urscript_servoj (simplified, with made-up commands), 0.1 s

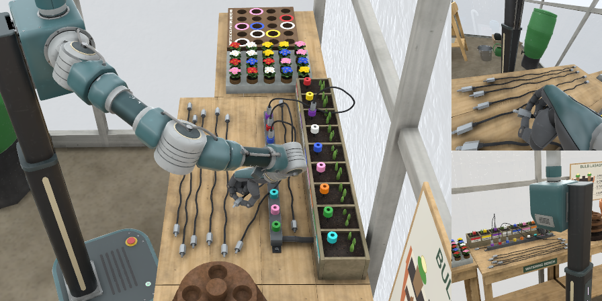R joints 62 64 -90 67 117 -94 -107, 379 -402 57, -34 -13 -93, -35 94 0, 3, tips 18 33 107, 19 57 108, 7 44 67, -10 40 60, -22 40 54. Torso joints 762. Base. Camera -40 -1353 1192, 28 69 -67, 92 -40 -3
servoj([1.0844, 1.1137, -1.5633, 1.1617, 2.0469, -1.6341, -1.8593])
rq_move(247)
set_thumb([0.018, 0.033, 0.107])
set_index([0.019, 0.057, 0.108])
set_middle([0.007, 0.044, 0.067])
set_ring([-0.010, 0.040, 0.060])
set_little([-0.022, 0.040, 0.054])
set_torso([0.762])
set_base([0.000, 0.000, 0.0000])

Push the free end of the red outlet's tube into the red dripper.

servoj([1.0834, 1.1107, -1.5624, 1.1543, 2.0479, -1.6363, -1.8624])
rq_move(255)
set_thumb([0.018, 0.040, 0.102])
set_index([0.020, 0.049, 0.103])
set_middle([0.007, 0.044, 0.065])
set_ring([-0.010, 0.041, 0.058])
set_little([-0.021, 0.041, 0.052])
set_base([0.000, 0.000, -0.0001])
